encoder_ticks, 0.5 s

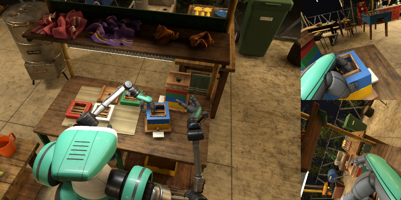R joints 29 50 20 127 -119 64 -61, 524 -293 397, 63 77 10, 75 -56 -36, 96, tips 15 -12 123, 21 106 124, 4 106 125, -13 107 122, -28 104 102. L joints 85 0 -48 32 101 -84 -41, 585 -76 137, -40 -31 -86, -28 94 -21, 19, tips 15 -28 124, 20 -64 126, 4 -60 126, -13 -55 121, -27 -60 110. Torso joints 236. Base. Camera -303 -376 1264, 65 21 -73, 31 -95 0
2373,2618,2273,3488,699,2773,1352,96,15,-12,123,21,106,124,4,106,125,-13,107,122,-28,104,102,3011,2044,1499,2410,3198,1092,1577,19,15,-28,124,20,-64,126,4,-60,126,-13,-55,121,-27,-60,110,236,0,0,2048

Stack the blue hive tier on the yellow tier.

2374,2618,2272,3487,699,2773,1352,96,15,-12,123,21,106,124,4,106,125,-13,107,122,-28,104,102,3006,2047,1498,2417,3197,1095,1577,23,15,-27,124,21,-65,127,4,-63,126,-13,-57,122,-27,-62,110,236,0,0,2048
